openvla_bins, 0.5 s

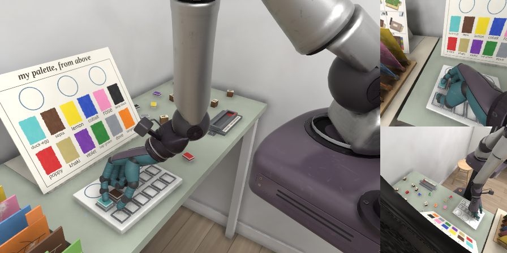R -164 155 614, -32 95 -4, -82 -25 51, 16, tips 15 23 124, 18 65 124, 7 43 74, -10 40 66, -21 39 60. Base. Camera 496, 6 -86 -50

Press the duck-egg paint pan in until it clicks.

126 109 117 128 128 128 59 128 128 128 128 128 128 128 128 128 128 128 128 128 128 128 128 128 128
